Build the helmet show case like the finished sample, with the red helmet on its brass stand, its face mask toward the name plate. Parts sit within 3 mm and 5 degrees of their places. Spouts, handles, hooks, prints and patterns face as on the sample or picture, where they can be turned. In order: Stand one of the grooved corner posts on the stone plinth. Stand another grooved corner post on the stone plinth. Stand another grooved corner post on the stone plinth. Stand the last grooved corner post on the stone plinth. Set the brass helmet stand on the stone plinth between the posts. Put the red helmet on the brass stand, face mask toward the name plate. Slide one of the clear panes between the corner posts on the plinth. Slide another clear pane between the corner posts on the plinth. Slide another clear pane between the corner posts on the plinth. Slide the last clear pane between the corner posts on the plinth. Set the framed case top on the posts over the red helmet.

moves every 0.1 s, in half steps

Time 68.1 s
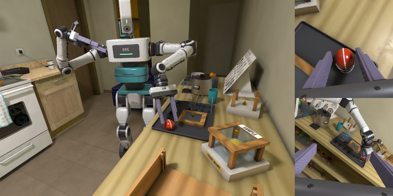C523 R431522496591539485498468405128e342556541 L522604407514583446403500475057e562530496

L500522500
hold
hold
L501500502500500500460
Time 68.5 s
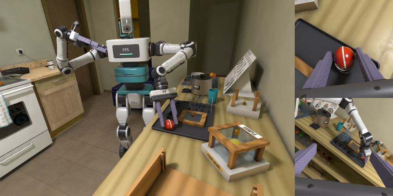C523 R431522496591539485498468405128e342556541 L522607407514583446403500476057e562531496

L500500500500500500460
L500500500500500500460
L500500500500500500460
L500500500500500500490
L500500500500500500490
L500500500500500500490
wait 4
L500480500
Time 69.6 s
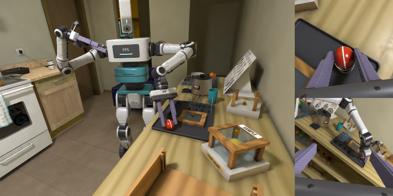C523 R431522496591539485498468405128e342556541 L522607407514583446403500476048e562531496

L503462501
L518460507501498502500
L541468515500494500500
L566470522500488500500
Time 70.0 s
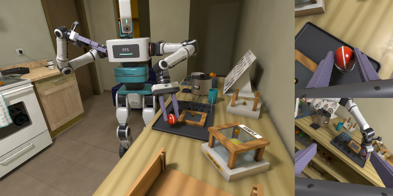C523 R431522496591539485498468405128e342556541 L526599409515583446404500474048e566528499

L587468531500484500500e549482540
L597466535500482500500
L600468536502482499500
L601472533502482499500
